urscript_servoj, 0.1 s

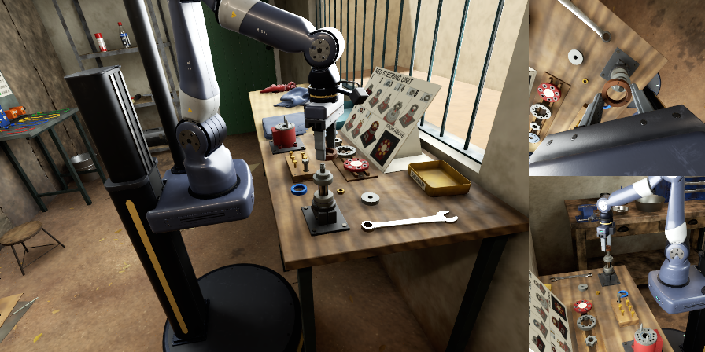R joints 29 14 101 0 65 -170, 366 -169 205, 0 0 -100, -63 -78 0, 50. Torso joints 501. Base. Camera 194 -766 491, 3 87 -48, 99 -10 -12
servoj([0.5059, 0.2422, 1.7637, 0.0001, 1.1380, -2.9705])
rq_move(139)
set_torso([0.501])
set_base([0.000, 0.000, 0.0000])

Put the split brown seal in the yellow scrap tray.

servoj([0.4362, 0.3101, 1.6458, 0.0000, 1.1876, -2.9443])
rq_move(164)
set_base([0.000, 0.000, 0.0002])
